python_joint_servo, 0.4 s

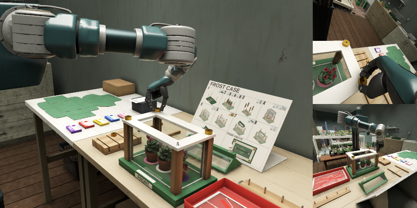R joints 85 29 -101 72 -52 75 87, 534 -45 215, 0 -1 -100, -60 80 -1, 18, tips 13 28 124, 24 59 125, 6 62 125, -10 43 56, -22 42 51. Torso joints 863. Base. Camera -140 -849 565, 61 73 -30, 77 -64 1
arm.servo_j([1.485, 0.510, -1.770, 1.264, -0.916, 1.303, 1.515])
arm.gripper.move(0.018)
arm.move_thumb(0.013, 0.028, 0.124)
arm.move_index(0.024, 0.059, 0.125)
arm.move_middle(0.006, 0.062, 0.125)
arm.move_ring(-0.010, 0.043, 0.056)
arm.move_little(-0.022, 0.042, 0.051)
torso.move(0.863)
base.move(0.000, 0.000, 0.000)

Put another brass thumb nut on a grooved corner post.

arm.servo_j([1.513, 0.660, -1.814, 1.493, -0.993, 0.942, 1.963])
arm.gripper.move(0.016)
arm.move_index(0.024, 0.060, 0.124)
arm.move_little(-0.021, 0.041, 0.051)
